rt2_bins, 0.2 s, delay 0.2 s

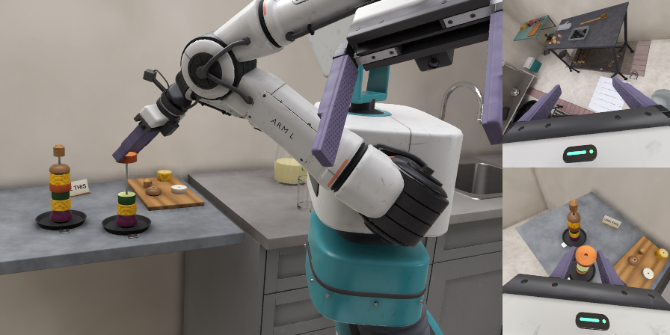R 572 -335 196, 65 -25 -72, -35 -94 0, 52. L 131 486 424, 24 71 -66, 78 -55 -31, 128. Base. Camera 243 891 494, 1 -97 -25, -100 -3 6

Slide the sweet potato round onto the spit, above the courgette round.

0 128 128 106 129 128 128 155 128 128 128 128 128 128 0 128 128 128
